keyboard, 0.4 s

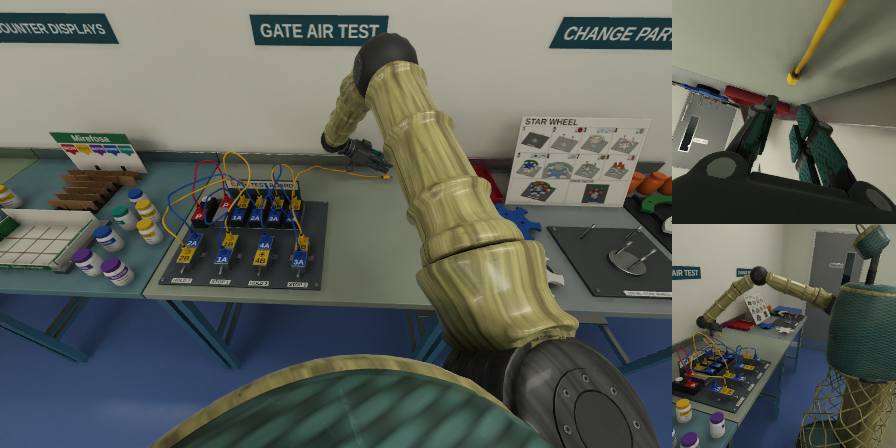R 191 599 895, 88 47 6, -7 0 100, 28. Base. Head -30 46. Camera 671, 0 72 69, 100 0 0

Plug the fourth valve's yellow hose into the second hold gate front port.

> d1 f12 w1 q1 l2
